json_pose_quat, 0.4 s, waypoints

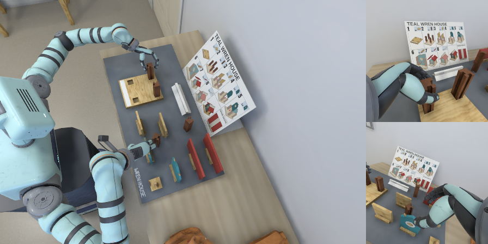R 458 -142 277, 4 45 -89, 100 -8 0, 48, tips 13 9 104, 18 70 105, 4 70 105. L 610 269 125, 0 -70 -71, -100 -1 0, 37, tips 13 -14 105, 18 -64 105, 3 -64 105. Base. Camera 463 -379 1044, 20 33 -92, 94 -34 9
{"right": {"position": [0.458, -0.142, 0.277], "rotation": [0.156, -0.716, -0.658, -0.170], "gripper": 0.048, "thumb": [0.013, 0.009, 0.104], "index": [0.018, 0.070, 0.105], "middle": [0.004, 0.070, 0.105]}, "left": {"position": [0.610, 0.269, 0.125], "rotation": [0.267, 0.658, -0.652, 0.268], "gripper": 0.037, "thumb": [0.013, -0.014, 0.105], "index": [0.018, -0.064, 0.105], "middle": [0.003, -0.064, 0.105]}, "base": [0.000, 0.000, 0.000]}

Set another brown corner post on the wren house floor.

{"right": {"position": [0.458, -0.141, 0.277], "thumb": [0.013, 0.009, 0.105]}, "left": {"position": [0.613, 0.276, 0.153], "rotation": [0.262, 0.667, -0.647, 0.261], "gripper": 0.045, "thumb": [0.013, -0.010, 0.105], "index": [0.018, -0.069, 0.105], "middle": [0.003, -0.069, 0.105]}}
